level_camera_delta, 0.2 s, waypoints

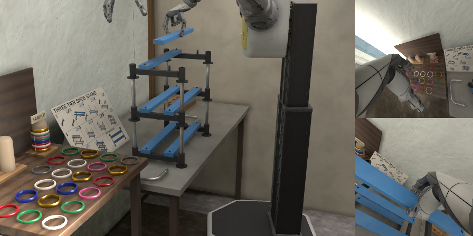R -12 267 2083, -1 100 1, -95 -2 32, 39, tips 14 20 134, 26 76 135, 7 76 135, -11 46 60. L -177 142 1609, 14 99 4, 96 -14 25, 104, tips 9 10 133, 25 -112 135, 6 -113 135, -11 -113 131. Base. Camera 809, 0 31 95, 100 0 0

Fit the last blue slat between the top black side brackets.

R530519466498506499485t499527494i498486496m499490496r500499501 L500500500500500500500 B500500500
